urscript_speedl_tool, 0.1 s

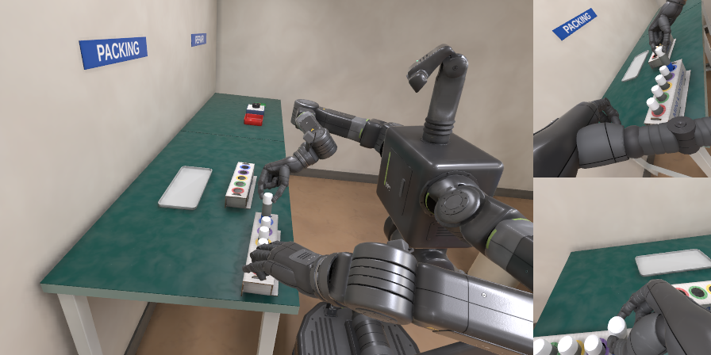R 47 427 698, -23 77 -60, -91 5 41, 13, tips 17 26 124, 16 63 125, 6 45 63, -10 43 56, -22 42 50. L 70 399 350, -15 97 19, 61 24 -75, 76, tips 116 9 52, 23 -81 105, 4 -84 112, -13 -79 106, -32 -103 103. Base. Camera 1366, 5 46 88, 99 -10 0

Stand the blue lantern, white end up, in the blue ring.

speedl(in_tool([-0.049, 0.002, 0.058, 0.00, 0.00, 0.00]), a=5) # right
rq_move(255) # right
set_thumb([0.000, 0.000, 0.000]) # right
set_index([0.000, 0.000, 0.000]) # right
set_middle([0.000, 0.000, 0.000]) # right
set_ring([0.000, 0.000, 0.000]) # right
set_little([0.000, 0.000, 0.000]) # right
speedl(in_tool([0.005, 0.003, -0.004, 0.00, 0.00, 0.00]), a=5) # left
rq_move(51) # left
set_thumb([0.000, 0.000, 0.000]) # left
set_index([0.000, 0.000, 0.000]) # left
set_middle([0.000, 0.000, 0.000]) # left
set_ring([0.000, 0.000, 0.000]) # left
set_little([0.000, 0.000, 0.000]) # left
set_base([0.000, 0.000, 0.00])
